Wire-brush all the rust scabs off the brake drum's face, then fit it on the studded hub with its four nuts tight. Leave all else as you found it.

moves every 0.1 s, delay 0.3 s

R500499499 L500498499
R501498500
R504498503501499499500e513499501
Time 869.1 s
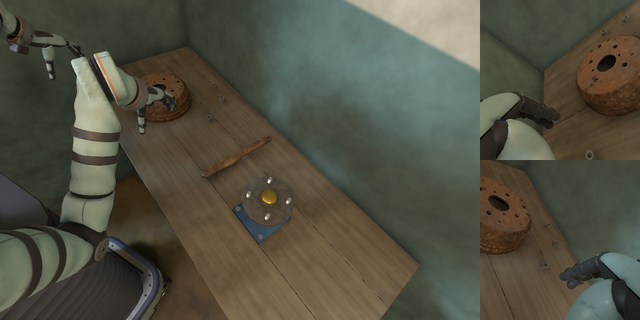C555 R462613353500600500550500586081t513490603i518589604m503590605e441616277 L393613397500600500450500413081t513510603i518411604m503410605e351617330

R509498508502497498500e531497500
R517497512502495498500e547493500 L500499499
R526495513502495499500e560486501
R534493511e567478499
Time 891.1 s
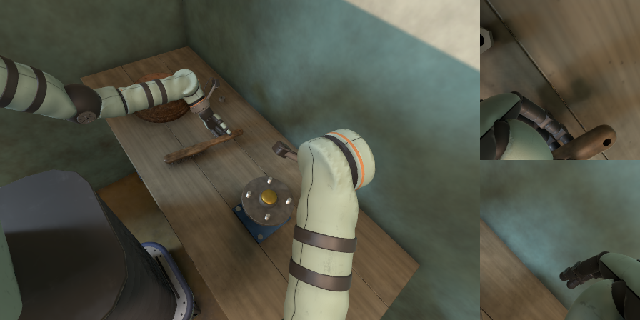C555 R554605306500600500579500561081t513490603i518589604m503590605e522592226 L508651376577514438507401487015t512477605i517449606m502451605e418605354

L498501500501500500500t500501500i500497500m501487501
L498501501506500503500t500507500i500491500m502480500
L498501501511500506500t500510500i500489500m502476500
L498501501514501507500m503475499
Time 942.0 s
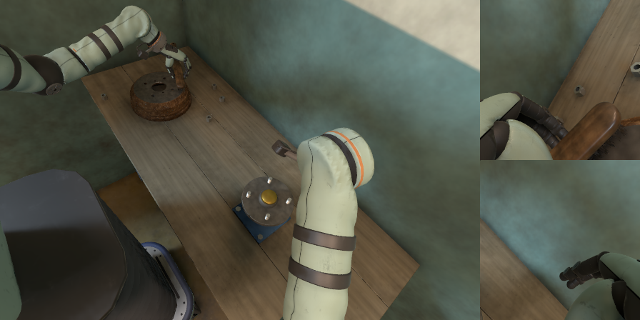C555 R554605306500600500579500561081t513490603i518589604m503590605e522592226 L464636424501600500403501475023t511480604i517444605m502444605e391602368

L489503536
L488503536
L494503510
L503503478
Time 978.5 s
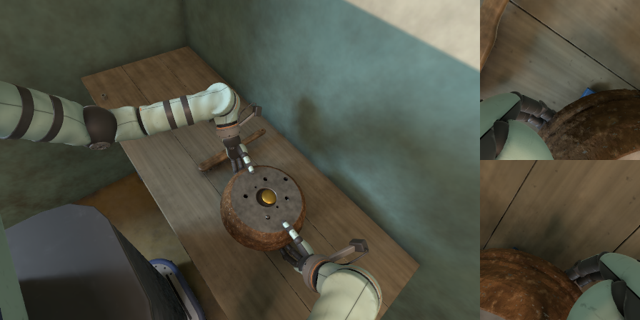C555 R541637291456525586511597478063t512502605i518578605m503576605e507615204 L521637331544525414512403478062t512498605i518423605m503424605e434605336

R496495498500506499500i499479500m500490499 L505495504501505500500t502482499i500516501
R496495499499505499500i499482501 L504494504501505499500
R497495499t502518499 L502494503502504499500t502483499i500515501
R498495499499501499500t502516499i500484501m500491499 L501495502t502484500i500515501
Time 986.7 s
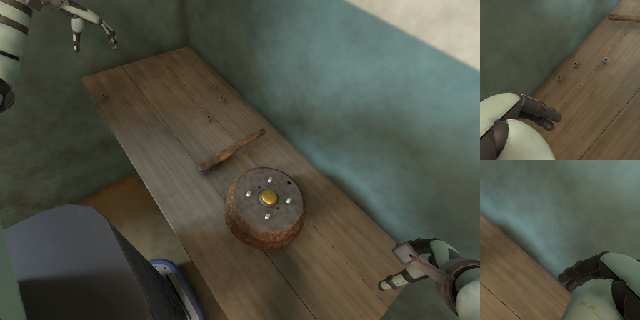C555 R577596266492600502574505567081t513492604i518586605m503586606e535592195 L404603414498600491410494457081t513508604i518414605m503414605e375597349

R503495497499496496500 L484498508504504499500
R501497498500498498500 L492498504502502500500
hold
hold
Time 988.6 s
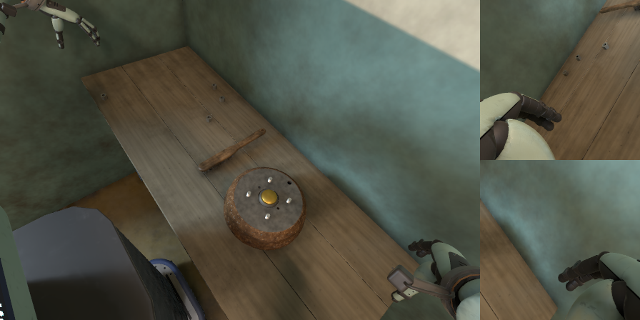C555 R579603265499600499567501574081t513492604i518586605m503586606e540592187 L394613420499600499407499464081t513508604i518414605m503413605e362596348

R500518498e508508492 L499518498500500500500e491511498
R500518498e508509493 L499517498e492511499
R500519499e508509493 L499519499e492511499
R499519499e508508494 L500519499e493511499
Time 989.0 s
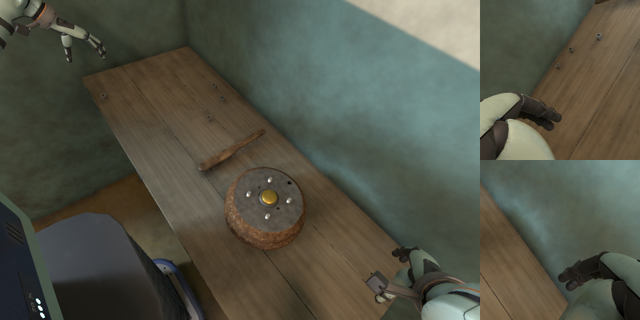C555 R579614265500600499567501574081t513492604i518586605m503586606e543596182 L394623420499600499407499464081t513508604i518414605m503413605e357601347

R499517499e508506494 L500517499e494510499
R500517499e508503493 L499517499e494509499
R500516498e508501493 L499516499e494508499
R499510498e509498494 L499511498e494506499
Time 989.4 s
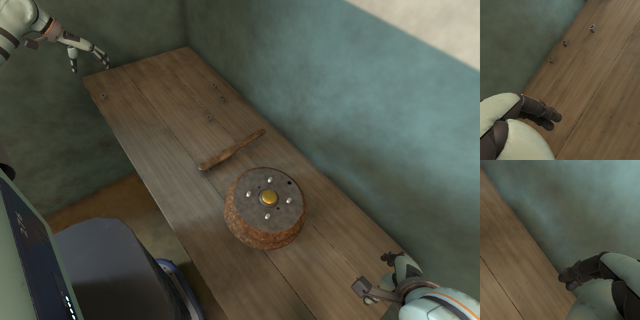C555 R579622265499600499567501574081t513492604i518586605m503586606e547599179 L394632420499600499407499464081t513508604i518414605m503413605e353605347

R499503498501500500500e507492495 L499504498501500499500e494501499
Re503490496 L499499499e496497499
hold
hold
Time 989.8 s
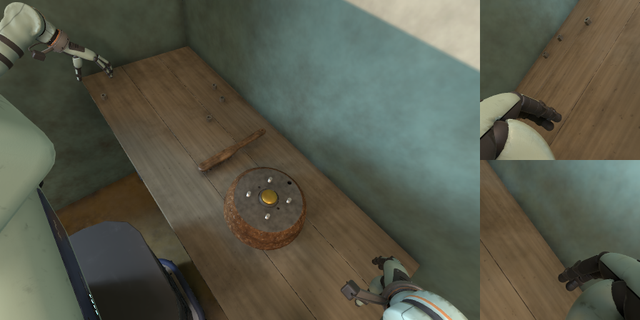C555 R579628265500600500567500574081t513492604i518586605m503586606e550598176 L394638420500600500407500464081t513508604i518414605m503413605e350608346

R499500499500500500500 L500500499
hold
Li499500500m500501500
R500500499 Li498499500m500512499
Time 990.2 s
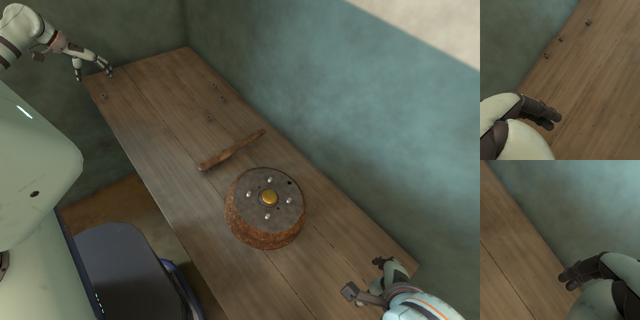C555 R579627265500600500567500574081t513492604i518586605m503586606e550596175 L394637420500600500407500464081t513508604i518414605m503413605e350607346

Lt500502499i497498499m500536487
Li496498499m501546467
Lt500502499m502533462
Lm501514472
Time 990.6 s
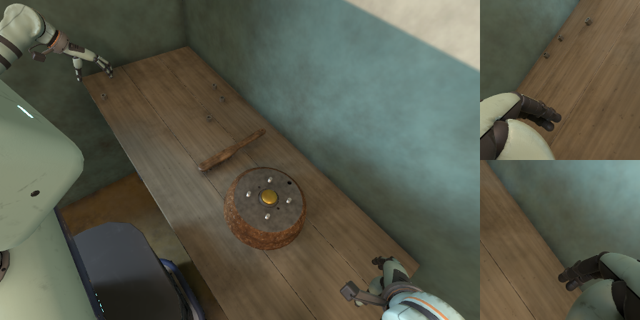C555 R579627265500600500567500574081t513492604i518586605m503586606e550596175 L394637420500600500407500464075t513508604i516412605m503430603e350607346

Lt500501500
Lm500501495
hold
hold
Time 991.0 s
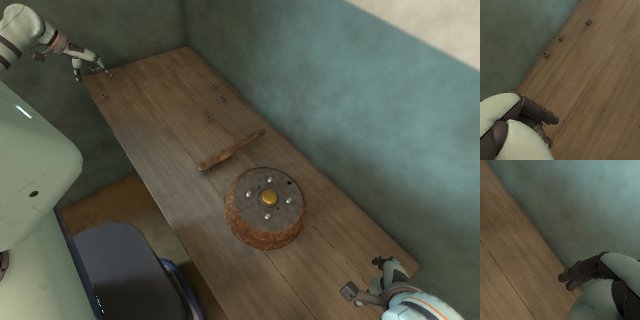C555 R579627265500600500567500574081t513492604i518586605m503586606e550596175 L394637420500600500407500464059t513510603i513413605m505463566e350607346

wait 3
L500503499t500495501i499506501
L500508499t500489501i499511501
L499513499t500486501i500512500
L499517499t500487500
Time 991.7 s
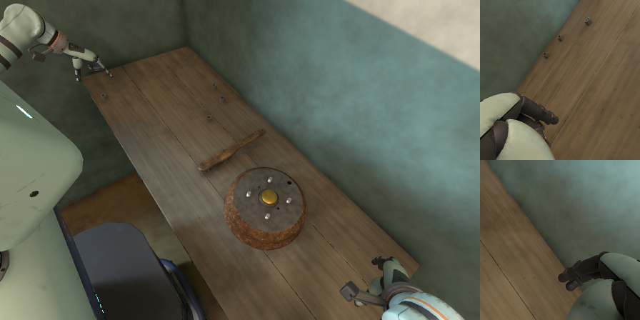C555 R579627265500600500567500574081t513492604i518586605m503586606e550596175 L394638420500600500407500464058t513509604i513415605m505463562e350607346

L499519499t500488500i500507499
L500518499t500488500i500510500
L499517499t500488500i500512500
L500515499t500490500i500512500
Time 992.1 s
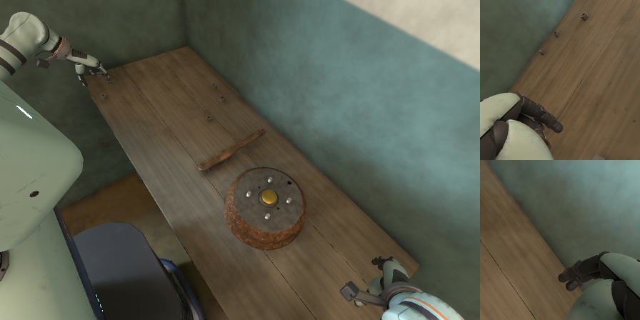C555 R579627265500600500567500574081t513492604i518586605m503586606e550596175 L394645420500600500407500464037t513495605i513427605m505464562e352611345

L500513499501500501500t500492500i500511500
L499512499t500492500i500505500
L499510499500500500500t500497500i500505500
L500506499t500496500
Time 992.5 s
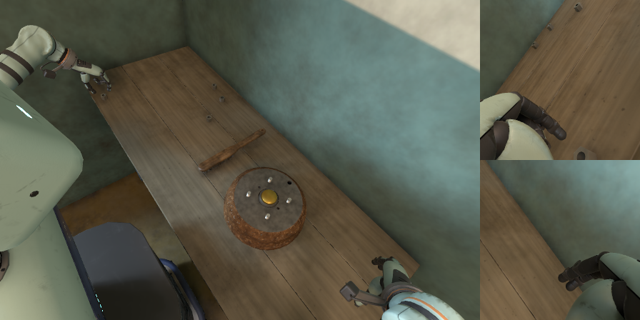C555 R579627265500600500567500574081t513492604i518586605m503586606e550596175 L394653420500600500407500464015t513481605i513442606m505464562e353616344

L500502499t500494498i501509498m500500499
Lt500498500i500501500m501500500
hold
Lt500498500m500500501
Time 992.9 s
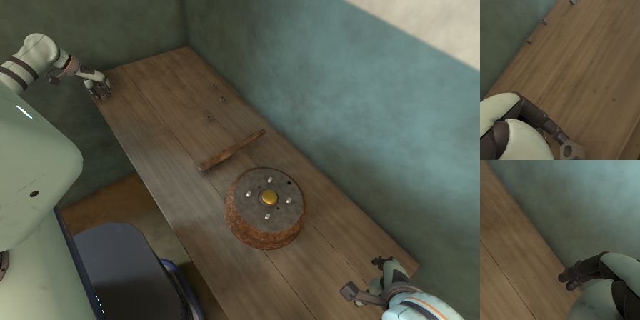C555 R579627265500600500567500574081t513492604i518586605m503586606e550596175 L394657420500600500407500464009t513476605i513446606m505464562e354617344

L500499499
hold
Li500501499
Lt500498499
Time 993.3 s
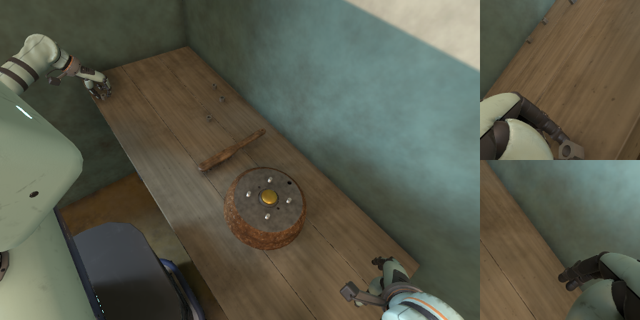C555 R579627265500600500567500574081t513492604i518586605m503586606e550596175 L394657420500600500407500464008t513476605i513446606m505464563e354617344

hold
Lt499497500i499502500
Lt500496499i500504499m500500499
Lt501490497i502510497m500500498
Lt501487496i502513496m500500497
Lt501490497i501510497m500500497
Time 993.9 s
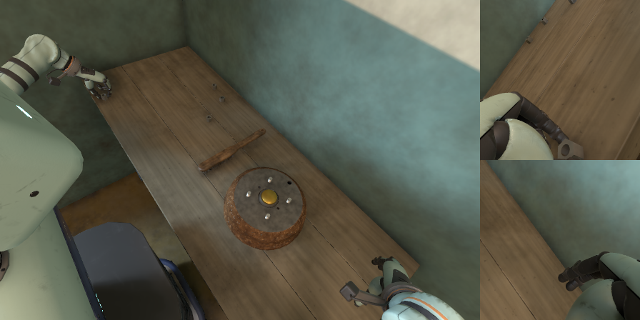C555 R579627265500600500567500574081t513492604i518586605m503586606e550596175 L394657420500600500407500464007t513474604i513446605m505464562e354617344

Li501510497m500500497
Li501509497m500500497
L499496499t501491498i501508498
L500488499t501492498m500500497
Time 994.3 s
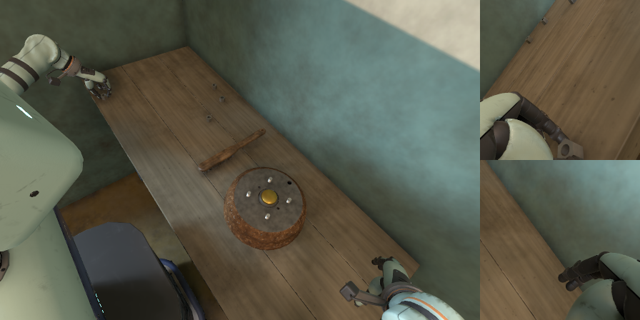C555 R579627265500600500567500574081t513492604i518586605m503586606e550596175 L394657420500600500407500464006t513474604i513447605m505463559e354617344

L501480498
L508477492500502500500t501493498i501507498m500500498
L516478486500505500500t501495499i501506499m500500498
L527483477500508500500t501496499i501505499m500499499
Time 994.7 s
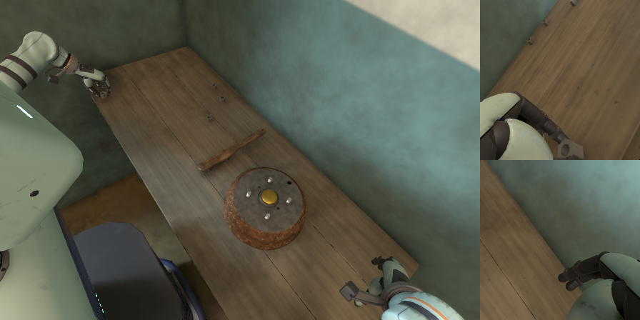C555 R579627265500600500567500574081t513492604i518586605m503586606e550596175 L394653420500600500407500464006t513474604i513447605m505463556e353615344

L536488470500511500500t500497499i501504499e498500497
L540490468500512499500t500497499i500503499m500500502e500502499
L540491467500512499500t500498499i500502499m500501503e501500502
L539491467499511500500t500497499i500503499e502497505
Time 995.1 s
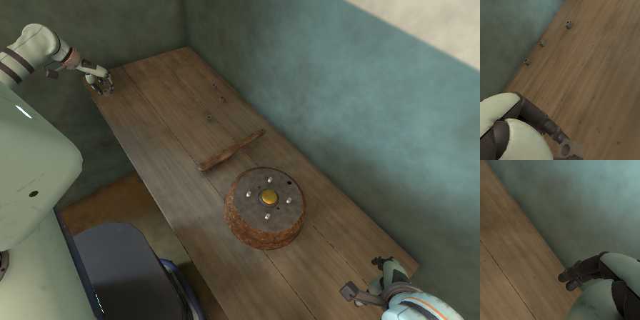C555 R579627265500600500567500574081t513492604i518586605m503586606e550596175 L405646410499600500403499475007t513474604i513446606m505463554e350612343

L540490467499511500500t500494499i501506499e504497508
L540490467499512499500t501491498i502510497m500499499
L540490467499512499500t501487496i502513495m500499498
L540490467500512499500t501489497i502511496m500500498
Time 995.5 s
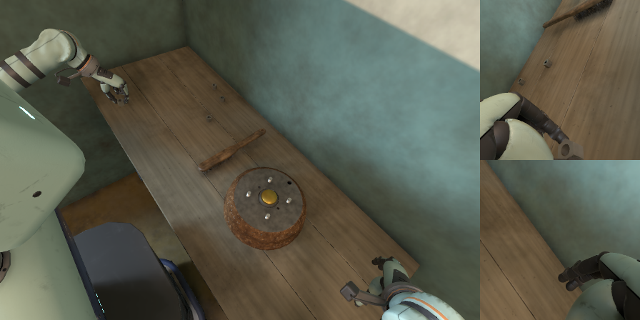C555 R579627265500600500567500574081t513492604i518586605m503586606e550596175 L425642394498600501400499494007t513474604i513446605m505464557e351612344

L540491467500512499500t501490497i501509497m500500498
L540490467499512499500t501489497i501510497e518496523
L540490468499511499500t501488497i501511497m500499498e522495526
L540490468500511499500e526492528
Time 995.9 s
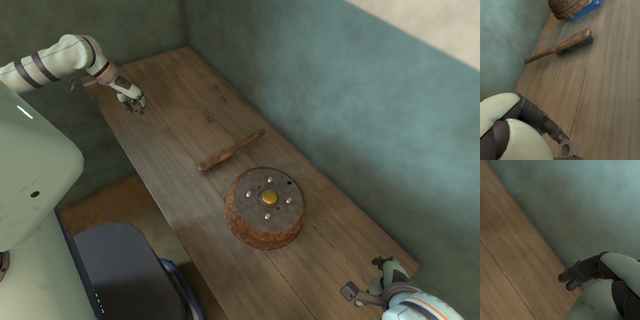C555 R579628265500600500567500574081t513492604i518586605m503586606e550596175 L440639381499600501401499510006t513474604i513447605m505463555e355609351

L540490468500512499500t501489497i502511497e529492529
L540489467500512499500t501492497i502509497e535491530
L540490467499512499500t500494498i501506498e539494529
L541490467499511499500t500496499i500505499m500500501e545499527
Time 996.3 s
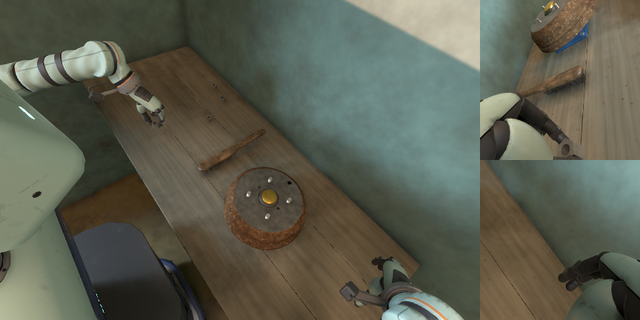C555 R579627265500600500567500574081t513492604i518586605m503586606e550596175 L457635367499600501404499527007t513473604i513447605m506462553e366605363

L540490468500511499500t500494499i500506499e551506523
L540489468500512499500t501491498i501509498
L541489467499512499500t501492498i501508498
L541490467499512499500t501495498i501506498
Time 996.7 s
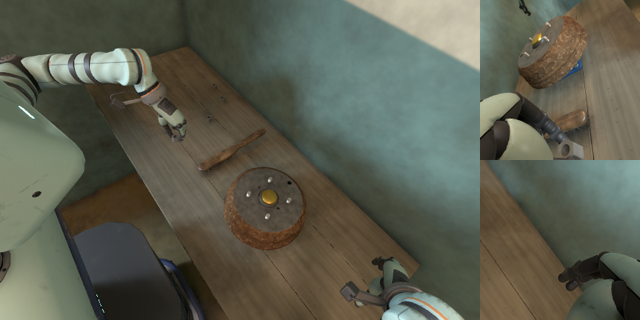C555 R579628265500600500567500574081t513492604i518586605m503586606e550596175 L474632353498600501410498543007t513474604i513446605m506462553e385604374

L541490467500512499500t501496499i501504499e563511505
L541489466500512499500t500497499i500503499m500501502e563509500
L540489467500511499500m500501503e562505495
L540490467500511499500t500496499i501505499
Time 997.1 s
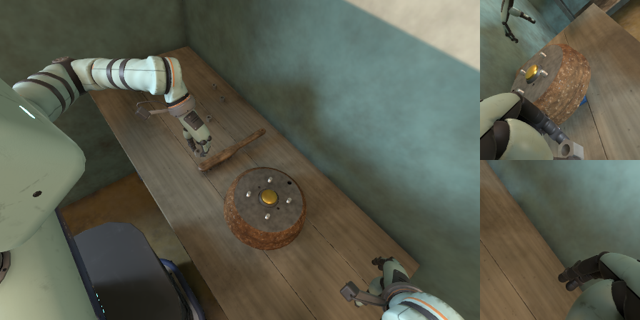C555 R579628265500600500567500574081t513492604i518586605m503586606e550596175 L494628336498600501420498561008t513474604i513447605m506462554e411607379

L540490467500511499500t500495499m500500501
L537490469500511499500t500494498i501507498m500500499
L532491472499510499500
L524493480500507499500t500494499i500506498
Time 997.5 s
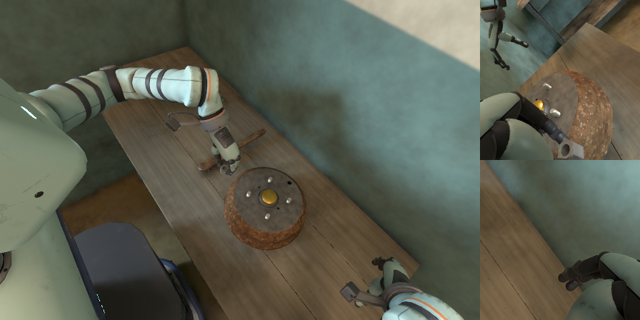C555 R579628265500600500567500574081t513492604i518586605m503586606e550596175 L511624322498600501432498573007t513474604i513446605m506463556e437608375

L516495488500505499500t501492498i501507498e522501488
L507496494t501490497i501509497m500499499
Lt501490498m500499498
Lt501491498i501508498
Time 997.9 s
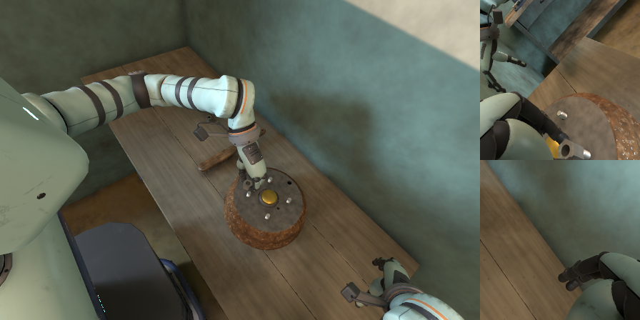C555 R579628265500600500567500574081t513492604i518586605m503586606e550596175 L521622314498600500439499579007t513474604i513447605m506463555e451606369

hold
Lt501492498
Lt501495498i501506498
Lt501496499i501505499m500500501
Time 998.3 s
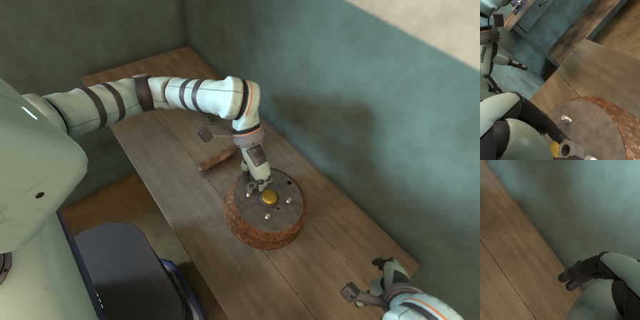C555 R579628265500600500567500574081t513492604i518586605m503586606e550596175 L521622314499600500439499579007t513474604i513447605m506462553e452606368

L498499501t500497499i501503499m500501502
Lt500495499i501505499m500501503
Lt500494499i501506499m500500502
Lt501492498i501508498m500499500
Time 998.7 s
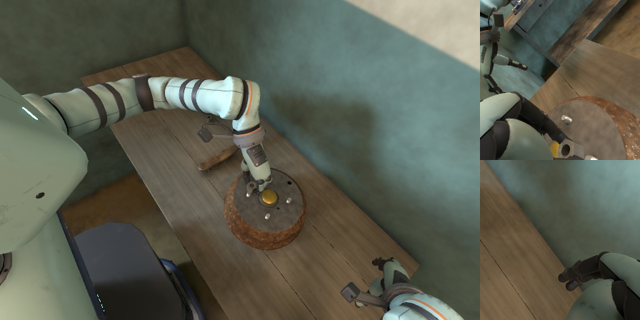C555 R579628265500600500567500574081t513492604i518586605m503586606e550596175 L521622314499600500439499579007t513474604i513446605m506463555e452606368

Lt501493498i501507498
L498502500t500496499i500505499m500500499
L498508499t500497499i500503499m500501501
L498511499m500501502
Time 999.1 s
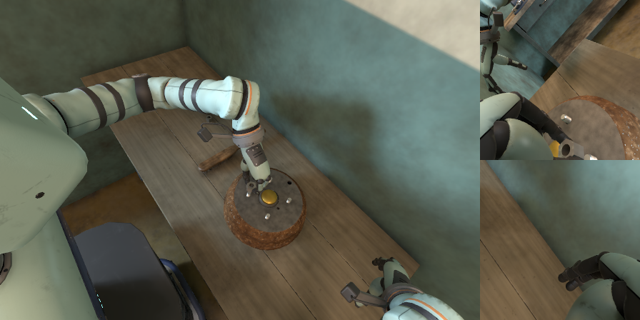C555 R579628265500600500567500574081t513492604i518586605m503586606e550596175 L521622314499600500439499579007t513474604i513447605m506462555e452606368

L498509500t500498500i500502499m500501503
L498507500i500503499
L498506500t500494499i501506499
L499504500t500493498m500499499
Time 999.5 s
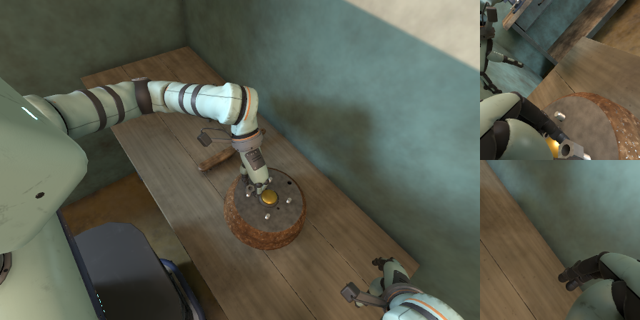C555 R579628265500600500567500574081t513492604i518586605m503586606e550596175 L520627314499600500439499579007t513475604i513446605m506464557e450609368

L499502500
Lt500496499i500505499
Lt500497500i500504499
Lt500498500i500503499m500500501
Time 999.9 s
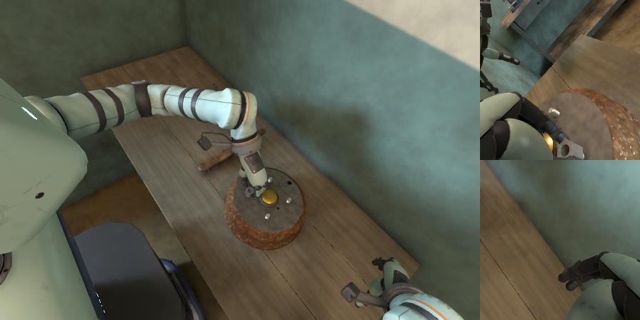C555 R579628265500600500567500574081t513492604i518586605m503586606e550596175 L520629314499600500439499579007t513474604i513446606m506463557e450611367

Lt500499500i500502500
Li501500500m500500499
Lt500500499i500499500m500500499
Lt500501500i500498500
Lt500502500i500498500
Lt500503500i500497500
Lt500506500i500495500m500500502
Lm500500504
Lm499500505
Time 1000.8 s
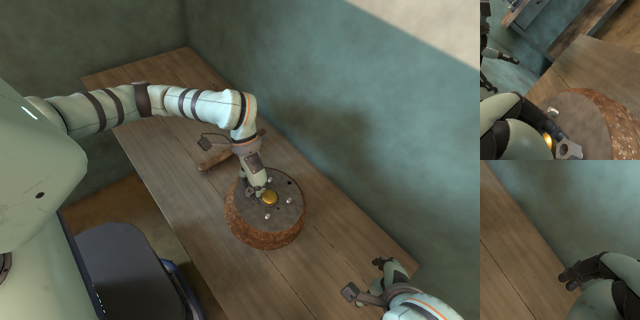C555 R579628265500600500567500574081t513492604i518586605m503586606e550596175 L520629314499600500439499579011t512477605i513443606m506463556e450611367

hold
hold
Lm500500501
hold
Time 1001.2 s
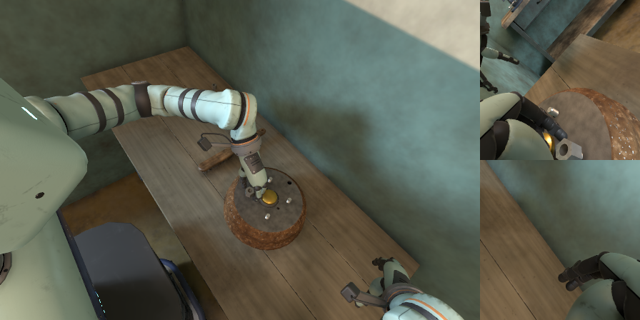C555 R579628265500600500567500574081t513492604i518586605m503586606e550596175 L520629314499600500439499579018t512481605i513439606m505463561e450611367

hold
L498489500t501504500i500497500
L498479502500499500500t501510500i500491500
L496479511500496500500t500512500i500489500
L493484523500493500500
L490490538500489500500e477496513
